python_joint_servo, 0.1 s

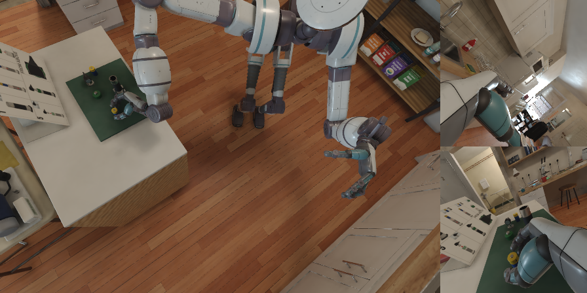R joints 23 112 -22 110 -125 98 29, 468 -836 54, 28 -78 -56, -94 -34 0, 44, tips 21 26 153, 30 90 154, 6 90 154. L joints 77 15 -10 120 41 -63 84, 791 33 360, 29 -95 -5, -95 -29 -11, 119, tips 21 13 152, 30 -130 154, 6 -130 154. Torso joints 291. Base. Camera 971 -439 1070, -33 9 -94, -3 99 11
right.servo_j([0.408, 1.952, -0.385, 1.916, -2.180, 1.703, 0.503])
right.gripper.move(0.044)
right.move_thumb(0.021, 0.026, 0.153)
right.move_index(0.030, 0.090, 0.154)
right.move_middle(0.006, 0.090, 0.154)
left.servo_j([1.345, 0.254, -0.170, 2.092, 0.719, -1.093, 1.469])
left.gripper.move(0.119)
left.move_thumb(0.021, 0.013, 0.152)
left.move_index(0.030, -0.130, 0.154)
left.move_middle(0.006, -0.130, 0.154)
torso.move(0.291)
base.move(0.000, 0.000, 0.000)

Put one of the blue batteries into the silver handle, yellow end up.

right.servo_j([0.413, 1.955, -0.393, 1.919, -2.179, 1.700, 0.506])
right.gripper.move(0.037)
right.move_thumb(0.021, 0.031, 0.153)
right.move_index(0.030, 0.086, 0.154)
right.move_middle(0.006, 0.085, 0.154)
